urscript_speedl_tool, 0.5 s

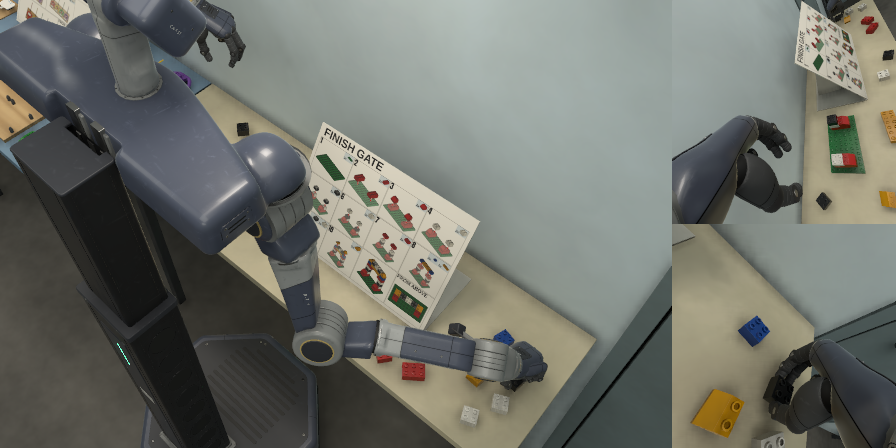R 362 1308 581, 11 99 -13, 77 0 64, 26, tips 15 27 124, 24 67 125, 6 67 125, -10 40 62, -21 40 55. L -273 1016 1245, 0 100 0, -97 0 22, 42, tips 15 -18 125, 24 -75 125, 6 -75 125, -10 -41 66, -21 -39 59. Base. Camera 1328, 0 80 60, 100 1 0

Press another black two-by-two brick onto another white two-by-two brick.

speedl(in_tool([0.027, -0.011, -0.082, -0.01, 0.01, -0.12]), a=5) # right
rq_move(226) # right
set_thumb([0.000, 0.000, 0.000]) # right
set_index([0.000, 0.000, 0.000]) # right
set_middle([0.000, 0.000, 0.000]) # right
set_ring([0.000, 0.002, -0.007]) # right
set_little([-0.002, 0.001, -0.006]) # right
speedl(in_tool([0.000, -0.001, 0.000, 0.00, 0.00, 0.00]), a=5) # left
rq_move(143) # left
set_thumb([0.000, 0.000, 0.000]) # left
set_index([0.000, 0.000, 0.000]) # left
set_middle([0.000, 0.000, 0.000]) # left
set_ring([0.000, 0.000, 0.000]) # left
set_little([0.000, 0.000, 0.000]) # left
set_base([0.000, 0.000, 0.000])
